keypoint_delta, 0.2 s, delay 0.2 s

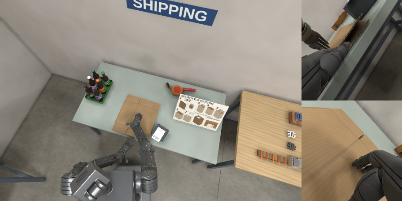R -125 1608 508, 0 100 2, 17 -2 98, 81, tips 13 -8 103, 18 89 104, 4 93 104, -11 90 102, -24 88 86. L -192 1638 266, 3 96 27, -57 24 -79, 24, tips 46 -87 63, 22 -121 81, 3 -126 87, -15 -122 82, -33 -101 74. Base. Camera 2370, 0 91 40, 100 0 0

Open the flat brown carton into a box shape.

R501507498501499506498502488t501502500i500500500m500487503r500500500l500500500 L501499503497501495502499503i500499499m497492490r500500500l499498497 B500500500
